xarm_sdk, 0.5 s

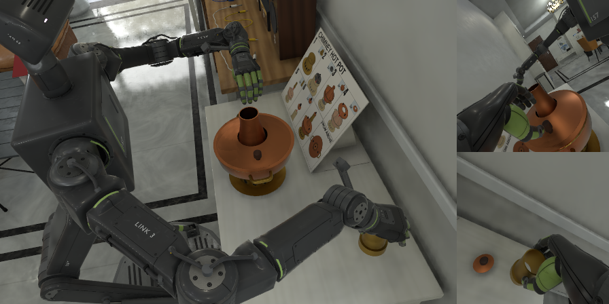R 617 -369 868, 4 16 -99, 97 -25 0, 46, tips 15 15 124, 21 77 125, 4 76 125, -13 70 122, -28 88 110. L 449 103 965, -12 -54 -83, 4 84 -55, 47, tips 14 -13 125, 21 -75 125, 4 -75 125, -13 -76 122, -27 -78 109. Base. Camera 282 -697 1623, 7 68 -73, 95 -26 -15
right.set_servo_cartesian([616.7, -368.9, 867.5, -179.9, -9.6, 75.3])
right.set_gripper_position(407)
right.move_thumb(14.8, 15.5, 124.2)
right.move_index(20.7, 77.2, 125.3)
right.move_middle(3.5, 75.8, 125.1)
right.move_ring(-12.7, 70.0, 121.9)
right.move_little(-27.6, 87.9, 109.6)
left.set_servo_cartesian([449.3, 103.3, 964.6, -146.7, -4.7, 174.5])
left.set_gripper_position(413)
left.move_thumb(14.5, -13.4, 124.8)
left.move_index(21.0, -74.9, 125.3)
left.move_middle(3.9, -75.2, 125.3)
left.move_ring(-12.5, -75.8, 121.8)
left.move_little(-27.4, -77.9, 109.4)
base.move(0.0, 0.0, 0.0)

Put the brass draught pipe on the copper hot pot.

right.set_servo_cartesian([575.2, -281.2, 942.0, -179.4, -10.1, 93.2])
right.set_gripper_position(276)
right.move_thumb(16.1, 36.0, 120.6)
right.move_index(20.3, 63.9, 123.0)
right.move_middle(3.9, 68.0, 123.2)
right.move_ring(-12.8, 70.8, 122.0)
right.move_little(-27.7, 89.0, 109.6)
left.set_servo_cartesian([458.5, 177.4, 996.5, -147.3, -2.4, 189.5])
left.set_gripper_position(370)
left.move_thumb(15.0, -18.0, 124.8)
left.move_index(20.9, -74.8, 125.3)
left.move_middle(3.9, -75.3, 125.2)
left.move_ring(-12.5, -76.3, 121.8)
left.move_little(-27.3, -78.3, 109.4)
base.move(-0.1, -0.1, 0.0)
